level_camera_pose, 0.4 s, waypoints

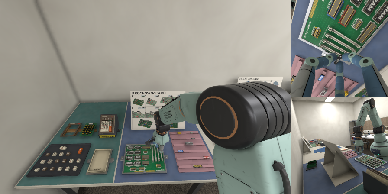R 86 625 373, 1 100 0, -5 0 100, 12, tips 0 -15 147, 12 8 146, -11 7 146. Base. Camera 690, 0 56 83, 100 0 0
R522656343501600500495500600012t500500500i500500500m500500500 B500500500

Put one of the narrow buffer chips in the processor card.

R497656328500600499493501600010t500502499i500498499m500498499
